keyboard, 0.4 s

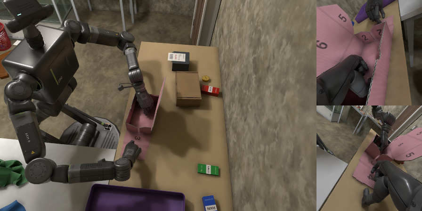R -125 1049 446, 4 98 18, 19 -19 96, 33, tips 16 13 109, 15 80 110, 6 43 74, -10 40 67, -21 39 60. L -74 1056 722, 0 100 0, -49 -1 87, 14, tips 17 -26 106, 17 -67 106, 6 -44 74, -10 -40 66, -21 -39 60. Base. Camera 1053, 1 81 59, 100 -1 0

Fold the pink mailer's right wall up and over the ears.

R> d4 r2 w18 thumb -1 0 0 L> z2 thumb 0 0 1
